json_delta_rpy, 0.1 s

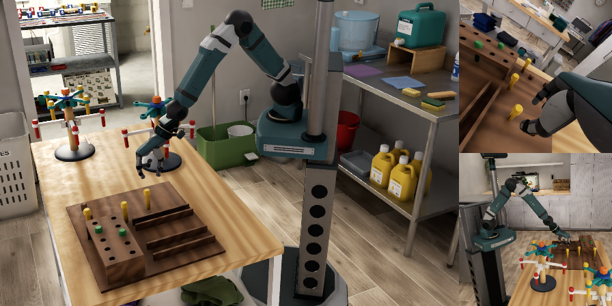R 483 382 139, -8 16 -98, 89 45 0, 22, tips 15 21 125, 15 73 126, 6 44 74. Base. Camera -40 1785 978, 15 -88 -46, -98 -17 0

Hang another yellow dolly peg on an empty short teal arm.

{"arm": {"position": {"x": 2.6, "y": 5.9, "z": -6.9}, "rotation": {"roll": 0.7, "pitch": 0.4, "yaw": -0.6}}}
